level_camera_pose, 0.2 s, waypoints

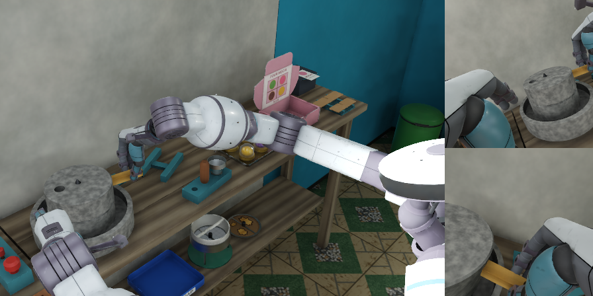R -233 785 1078, -17 99 -4, -57 -6 82, 14, tips 21 38 153, 30 72 154, 6 72 154. L -310 751 747, -8 90 42, 59 38 -71, 119, tips 21 14 152, 29 -130 153, 6 -130 155. Base. Camera 1722, 1 55 84, 100 -2 0
R442696520483599496443494582014t500500500i500500500m500500500 L423688437492590542559538429119t500500500i500500500m500500500 B500500500

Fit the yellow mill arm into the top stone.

R439696518483598496443493582000t504529490i499480492m501491496 Li500499500
